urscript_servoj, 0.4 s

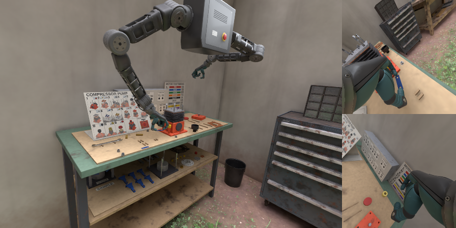R joints -65 47 45 140 68 -51 -13, 299 -378 382, 0 1 -100, 91 42 1, 25, tips 16 19 106, 16 75 107, 6 43 74, -10 40 66. L joints 29 60 -107 99 97 -17 -95, 120 226 57, -1 0 -100, 31 95 0, 26, tips 16 -19 107, 16 -75 107, 6 -45 64, -10 -42 58. Torso joints 700. Base. Camera -636 908 425, 68 -70 -24, -70 -71 6
servoj([-1.1362, 0.8280, 0.7931, 2.4502, 1.1822, -0.8866, -0.2186]) # right
rq_move(188) # right
set_thumb([0.016, 0.019, 0.106]) # right
set_index([0.016, 0.075, 0.107]) # right
set_middle([0.006, 0.043, 0.074]) # right
set_ring([-0.010, 0.040, 0.066]) # right
servoj([0.5063, 1.0429, -1.8690, 1.7349, 1.6854, -0.2977, -1.6616]) # left
rq_move(187) # left
set_thumb([0.016, -0.019, 0.107]) # left
set_index([0.016, -0.075, 0.107]) # left
set_middle([0.006, -0.045, 0.064]) # left
set_ring([-0.010, -0.042, 0.058]) # left
set_torso([0.700])
set_base([0.000, 0.000, 0.0000])

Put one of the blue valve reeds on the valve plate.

servoj([-1.1360, 0.8285, 0.7923, 2.4503, 1.1811, -0.8862, -0.2178]) # right
servoj([0.5242, 1.0640, -1.8815, 1.7740, 1.6373, -0.2915, -1.5979]) # left
rq_move(227) # left
set_thumb([0.016, -0.023, 0.106]) # left
set_index([0.017, -0.071, 0.107]) # left
